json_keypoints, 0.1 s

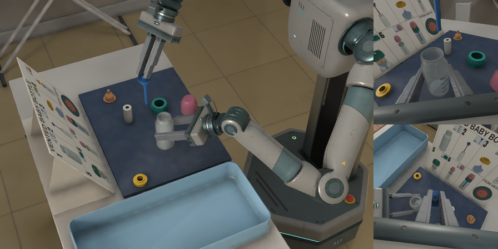R 722 -21 278, 53 23 -82, 39 -92 0, 17. L 698 41 79, 57 -67 -46, -76 -65 0, 56. Base. Camera 1198 1148 1391, -32 -61 -73, -88 47 -1
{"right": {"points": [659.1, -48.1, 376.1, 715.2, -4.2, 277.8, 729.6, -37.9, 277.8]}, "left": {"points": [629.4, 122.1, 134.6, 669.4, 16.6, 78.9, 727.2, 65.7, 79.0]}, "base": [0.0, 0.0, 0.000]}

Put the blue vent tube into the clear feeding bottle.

{"right": {"points": [639.4, 1.3, 380.0, 694.9, 45.0, 281.6, 708.4, 15.8, 281.6]}, "left": {"points": [629.4, 122.2, 132.2, 672.4, 19.6, 75.9, 723.8, 63.3, 75.9]}, "base": [-0.1, 0.1, 0.000]}
